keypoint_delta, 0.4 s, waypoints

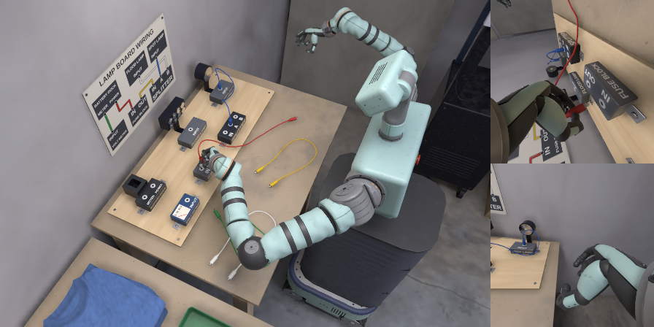R 226 1037 1292, -44 82 -36, -63 0 77, 24, tips 13 14 90, 13 65 92, 5 36 62. L -165 1145 826, -79 59 19, -22 2 -98, 2, tips 14 -27 90, 16 -46 92, 5 -38 53. Base. Camera 2120, 0 82 58, 100 0 0

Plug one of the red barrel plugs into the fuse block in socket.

R500500500503500497498500504t500500500i500500500m500501499 L500508500500500503498500495t502485492i503514490m500499498 B500500500
